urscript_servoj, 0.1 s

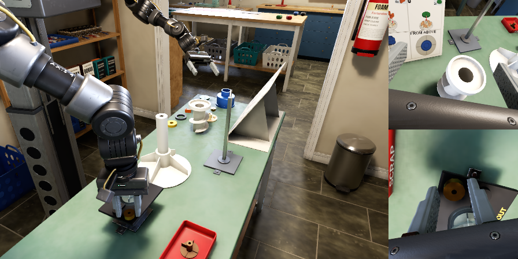R joints 55 53 -97 79 -51 -14 11, 434 -456 847, 0 0 -100, -98 -20 0, 36. L joints 23 50 -48 90 -23 11 -128, 550 246 985, 53 -74 -41, -76 -63 17, 110. Torso joints 940. Base. Camera 649 -891 1356, -11 86 -51, 99 14 2
servoj([0.9623, 0.9304, -1.6920, 1.3820, -0.8923, -0.2357, 0.1861]) # right
rq_move(172) # right
servoj([0.4032, 0.8689, -0.8376, 1.5648, -0.3997, 0.1948, -2.2377]) # left
rq_move(0) # left
set_torso([0.940])
set_base([0.000, 0.000, 0.0000])

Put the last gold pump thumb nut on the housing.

servoj([0.9469, 0.9151, -1.6941, 1.3512, -0.8726, -0.2305, 0.1715]) # right
set_base([0.000, 0.000, -0.0003])
